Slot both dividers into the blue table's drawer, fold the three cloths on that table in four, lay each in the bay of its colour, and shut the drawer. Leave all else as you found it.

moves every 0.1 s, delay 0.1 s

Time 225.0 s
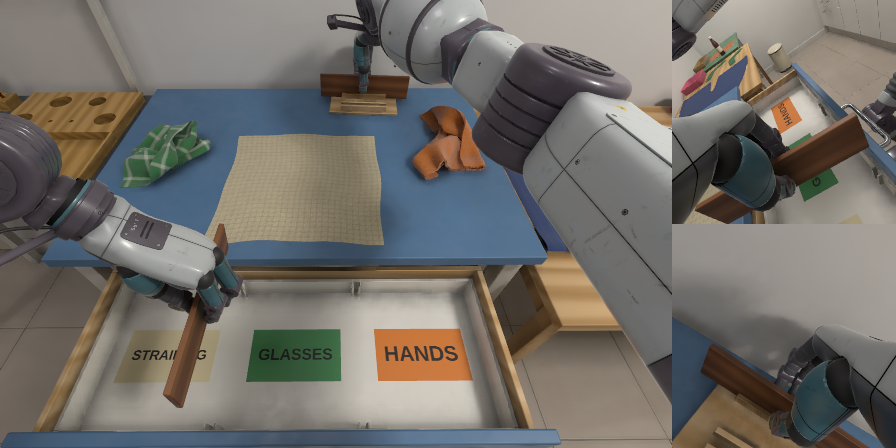C550 R523611467501600500504500600026t522535653i534581654m509581654e557551333 L454603302500600500400500501002t522452653i533429654m510429654e331545249 E500550

hold
hold
Rt500502500i500499500m500499500
Rt500505500i500495500m500496500
Rm500495500
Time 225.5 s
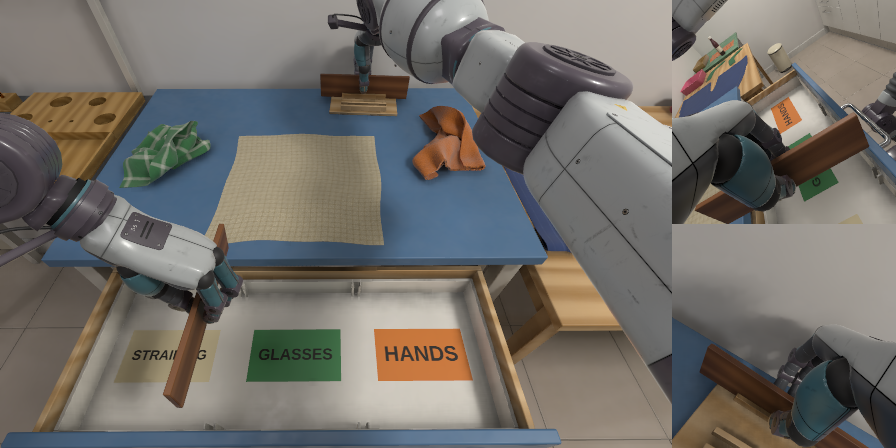C550 R523611468500600500504500600024t522536653i534580654m509580654e557551333 L454603302500600500400500501002t522452653i533429654m510429654e331545249 E500550

Rt499505500i500495500m500495500
Rt499504500i500495500m500495500
Rt500504500i500495500m500495500
Rt500505500i500495500m500495500
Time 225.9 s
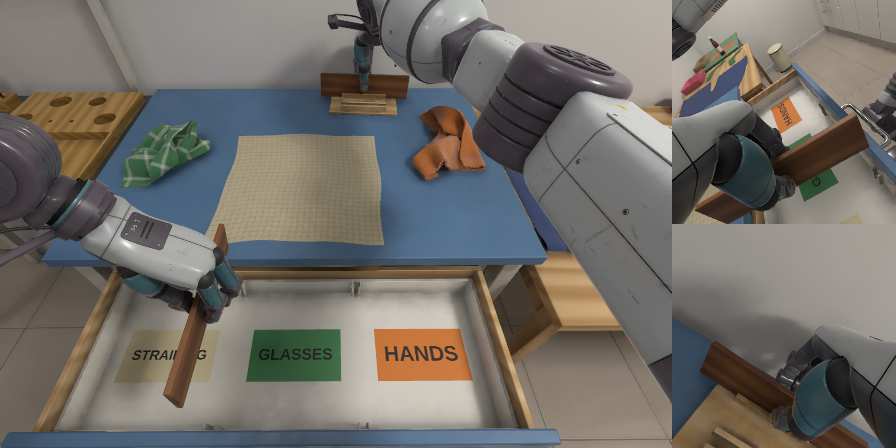C550 R523611468500600500504500600012t521542653i534573655m509574654e557551333 L454603302500600500400500501002t522452653i533429654m510429654e331545249 E500550

Rt500505500i500495500m500495500
Rt500501500i500495500m500495500
Rt500502500i500498500m501500500
Rt501512496i499495498m500497498
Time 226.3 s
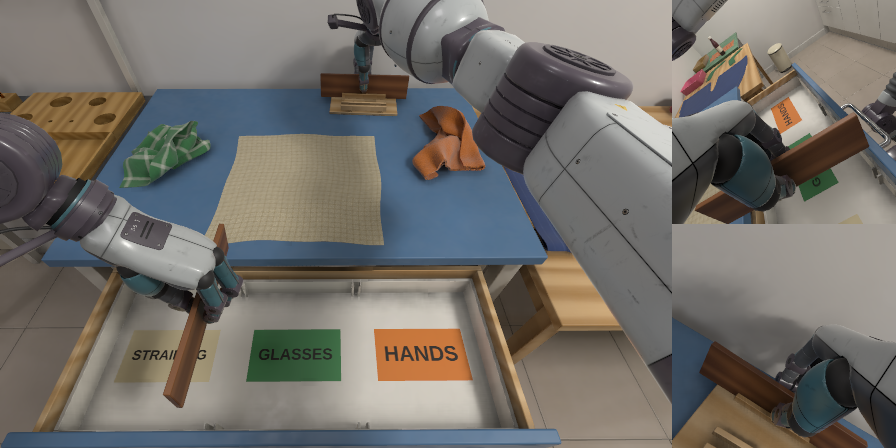C550 R523611468500600500504500600006t521543654i534569655m509569655e557551333 L454603302500600500400500501002t522452653i533429654m510429654e331545249 E500550

Rt502522492i498492496m499493496
Rt503528489i497488494m499489494
Rt503525490i497487495
Rt503525490
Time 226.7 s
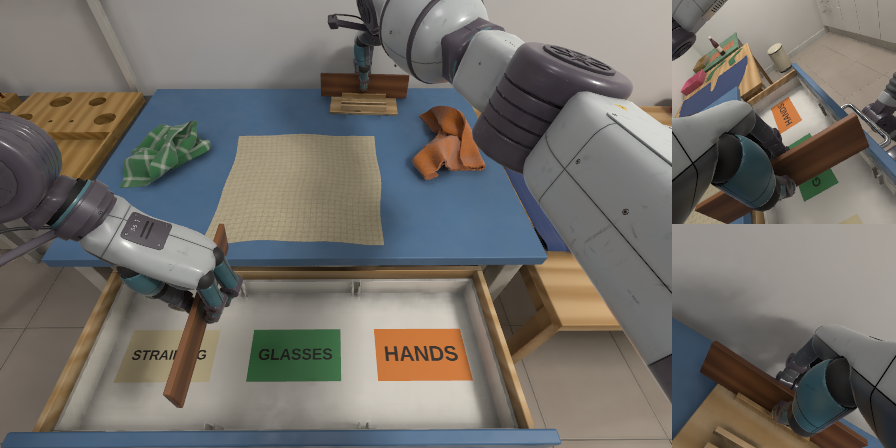C550 R523611468500600500504500600002t521546653i534569654m509569654e557551333 L454603302500600500400500501002t522452653i533429654m510429654e331545249 E500550

Rm498489495
hold
R500498500
R500486500
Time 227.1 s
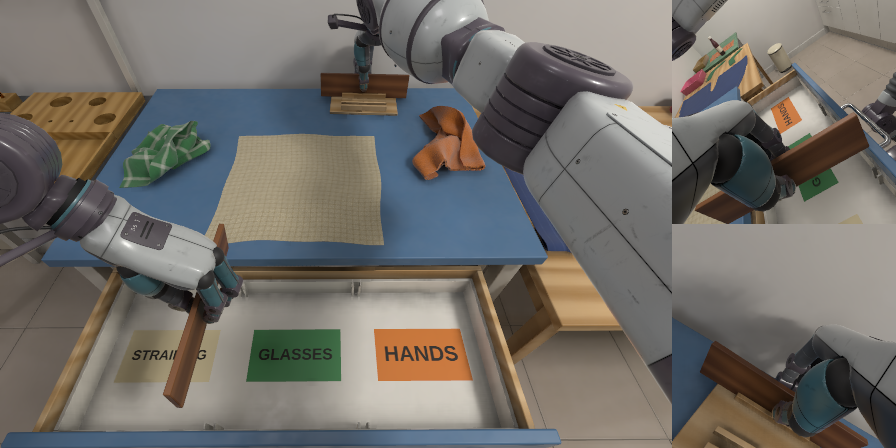C550 R523611467500600500504500600002t521546653i533569655m508569654e557551333 L454603302500600500400500501002t522452653i533429654m510429654e331545249 E500550

R500472499
R500461497
R500459493500499501500
R501467482500495501500
